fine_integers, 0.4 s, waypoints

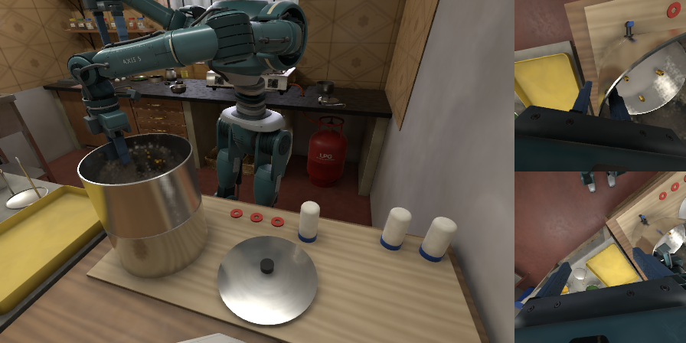R 405 -99 475, 0 0 -100, 0 100 0, 110. L 543 88 238, 0 1 -100, -2 100 1, 30. Base. Camera 730 724 542, -62 -57 -53, -67 74 -2
40476,-9862,47494,22,31411,4,11000,54276,8842,23763,259,-31412,-100,3031,0,0,0

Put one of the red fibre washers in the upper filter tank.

40483,-9872,47506,23,31411,6,11000,53369,9683,31296,259,-31328,-71,3031,-8,-3,-1
